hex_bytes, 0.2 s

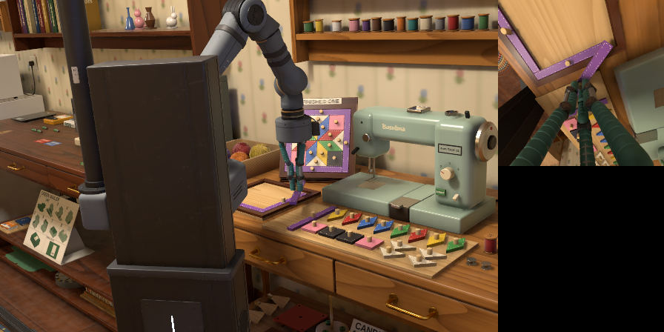R 94 543 1641, 0 100 0, 47 0 88, 10. Base. Camera 1376, -2 28 96, 100 8 0

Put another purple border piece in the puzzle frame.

8BF9068007F47FE658FE2800800800
